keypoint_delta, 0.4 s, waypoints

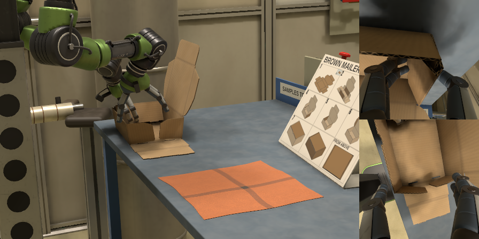R -133 434 1815, 13 92 37, 97 -20 16, 126, tips 0 -75 146, 12 74 146, -12 74 147. L -189 503 2028, 33 94 10, -29 0 96, 36, tips 0 24 144, 12 -32 146, -12 -27 146. Base. Camera 536, -1 25 97, 100 4 0

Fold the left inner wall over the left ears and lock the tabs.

R501519503503500503502498500t500501500i500500500m500500500 L500503500504500487496500517t500495498i500505500m500505500 B500500500
